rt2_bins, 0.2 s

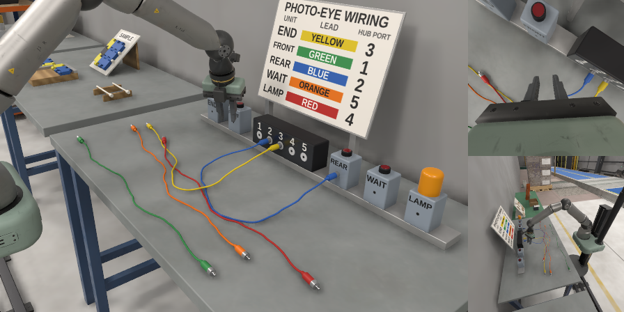R 693 1 115, 22 15 -96, 57 -82 0, 27. Base. Camera -7 -968 573, 54 72 -44, 80 -60 0

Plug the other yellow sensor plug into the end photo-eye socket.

0 116 165 128 129 126 151 193 128 128 128
